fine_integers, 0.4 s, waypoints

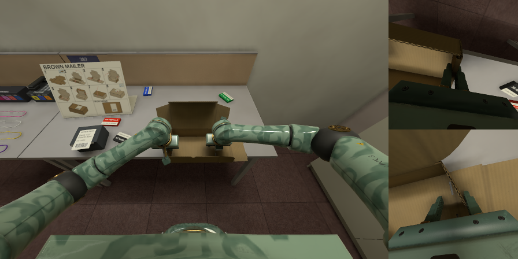R 507 -108 768, 34 0 -94, 0 -100 0, 49. L 463 119 803, 25 0 -97, 0 100 0, 9. Base. Head 0 52. Camera 151 0 1343, 62 0 -78, 0 -100 0
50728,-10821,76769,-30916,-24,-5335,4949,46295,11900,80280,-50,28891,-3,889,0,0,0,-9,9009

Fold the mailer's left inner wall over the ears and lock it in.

51369,-7235,78630,-31074,-148,-4292,4966,46236,11993,79126,-60,28894,75,710,0,1,2,-3,9006
